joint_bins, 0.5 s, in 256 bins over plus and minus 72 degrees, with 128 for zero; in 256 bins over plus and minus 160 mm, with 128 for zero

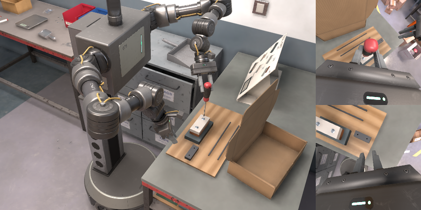R joints 104 47 -107 136 -64 -20 -36, 462 -224 148, 37 22 -90, 53 -85 1, 22. L joints 105 29 -95 129 -52 -23 -46, 502 26 256, 46 -56 -69, -78 -62 -1, 32. Torso joints 775. Base. Camera 813 -1037 1114, -35 66 -66, 88 47 0

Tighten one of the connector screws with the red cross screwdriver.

128 128 128 128 128 128 128 51 127 127 127 128 128 126 128 46 128 128 128 128
